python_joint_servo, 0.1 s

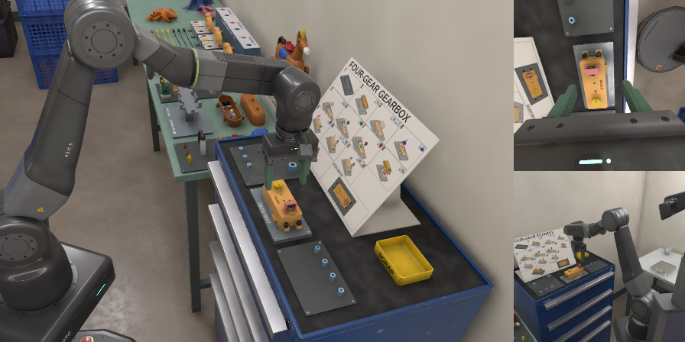R joints -40 37 67 0 76 95, 530 308 138, 0 0 -100, -82 -57 0, 72. Torso joints 499. Base. Camera 658 -455 771, -20 76 -62, 95 29 6
arm.servo_j([-0.697, 0.638, 1.165, -0.003, 1.333, 1.659])
arm.gripper.move(0.072)
torso.move(0.499)
base.move(0.000, 0.000, 0.000)

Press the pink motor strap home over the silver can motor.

arm.servo_j([-0.742, 0.569, 1.191, -0.003, 1.378, 1.704])
arm.gripper.move(0.110)
